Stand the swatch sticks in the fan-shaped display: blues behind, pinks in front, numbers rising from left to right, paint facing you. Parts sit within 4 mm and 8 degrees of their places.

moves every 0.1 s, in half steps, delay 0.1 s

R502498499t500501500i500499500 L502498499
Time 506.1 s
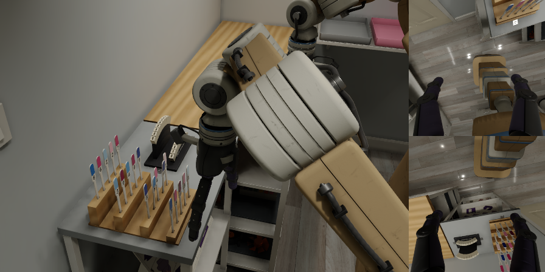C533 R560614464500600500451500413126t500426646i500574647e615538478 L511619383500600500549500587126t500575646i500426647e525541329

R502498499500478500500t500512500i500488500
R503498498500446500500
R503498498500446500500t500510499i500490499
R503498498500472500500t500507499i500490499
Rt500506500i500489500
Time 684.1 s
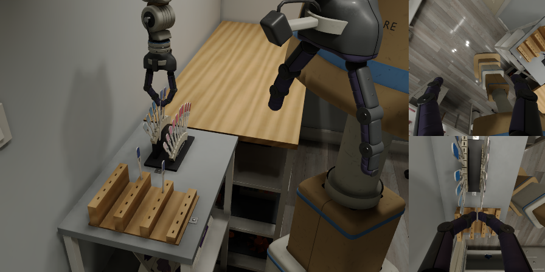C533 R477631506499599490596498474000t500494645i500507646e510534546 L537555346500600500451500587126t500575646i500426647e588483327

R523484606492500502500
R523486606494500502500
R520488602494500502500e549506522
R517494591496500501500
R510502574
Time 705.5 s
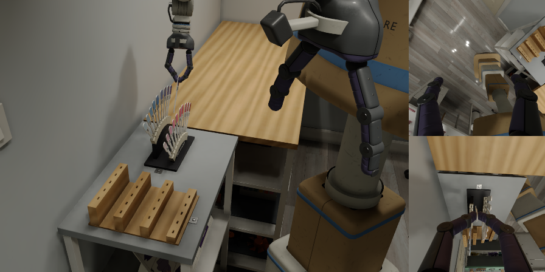C533 R486639560495595468597497475000t500494645i500507646e527536556 L537555346500600500450500587126t500575646i500426647e588483327

hold
R503496497
hold
hold
R492498500
R482500503498498501500
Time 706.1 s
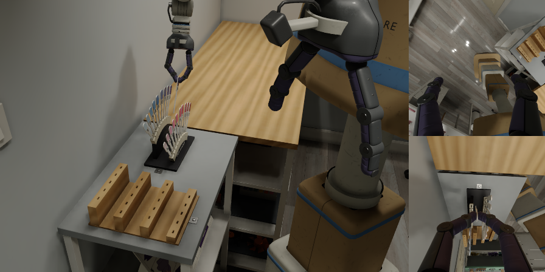C533 R485639560495595468597497475000t500494645i500507646e527536556 L537555346500600500450500587126t500575646i500426647e588483327

R484500502
R489500499
R495500497
R501500496
R503502495
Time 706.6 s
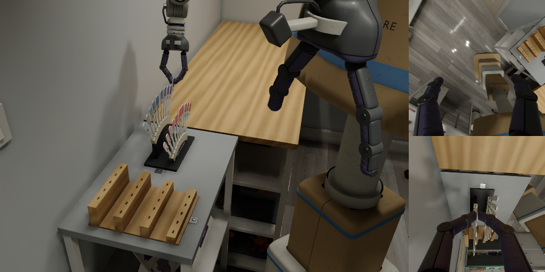C533 R482641560495594467597497476000t500494645i500507646e522537553 L537555346500600500451500587126t500575646i500426647e588483327

R502502493
R502504493
R502504493
R503502495
hold
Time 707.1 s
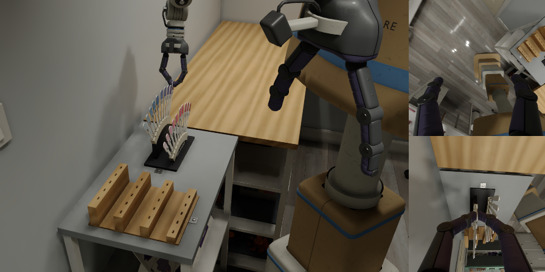C533 R481643559495594467597497476000t500494645i500507646e521537553 L537555346500600500450500587126t500575646i500426647e588483327

hold
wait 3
R506494498
hold
R504494499
hold
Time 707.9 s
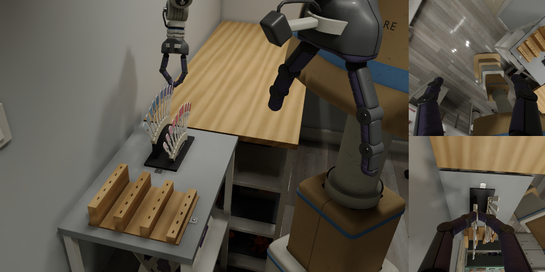C533 R481643559495594467597497476000t500494645i500507646e521537553 L537555346500600500450500587126t500575646i500426647e588483327

hold
R500504494
R501512487
R503512487
R501510489t500511495i500484492
R502504493t500504499i500494498
